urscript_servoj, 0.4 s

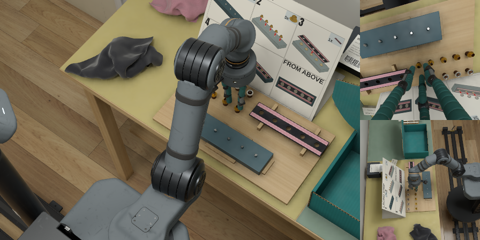R joints 1 -13 24 110 -14 53 -32, 554 66 915, 1 0 -100, -49 87 0, 29. Torso joints 722. Camera -179 -441 2362, 35 36 -86, 60 -79 -8
servoj([0.0169, -0.2202, 0.4204, 1.9154, -0.2492, 0.9324, -0.5513])
rq_move(198)
set_torso([0.722])

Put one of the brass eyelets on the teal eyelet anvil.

servoj([0.0222, -0.2210, 0.4387, 1.9600, -0.2276, 0.8574, -0.5339])
rq_move(210)
